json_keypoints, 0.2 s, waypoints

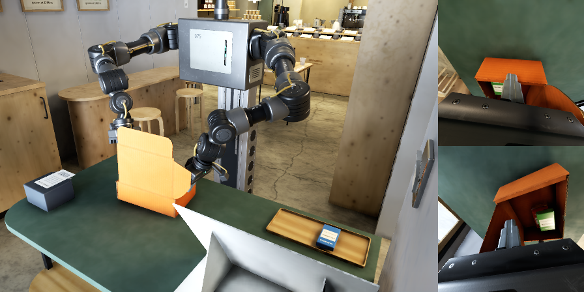R 606 -16 152, 21 31 -93, -98 2 -22, 0. L 533 189 82, 0 -45 -89, 100 0 1, 0. Base. Camera 1261 776 672, -77 -49 -42, -55 84 2
{"right": {"points": [580.8, -53.5, 263.8, 615.8, -16.5, 154.6, 596.3, -16.1, 150.3]}, "left": {"points": [532.1, 242.6, 189.5, 542.7, 188.6, 82.4, 522.7, 188.7, 82.2]}, "base": [0.0, 0.0, 0.000]}

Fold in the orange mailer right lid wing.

{"right": {"points": [589.3, -46.9, 259.4, 622.5, -10.4, 149.6, 602.9, -10.2, 145.5]}, "left": {"points": [532.0, 241.3, 181.3, 541.5, 188.4, 73.5, 521.4, 188.6, 73.6]}}
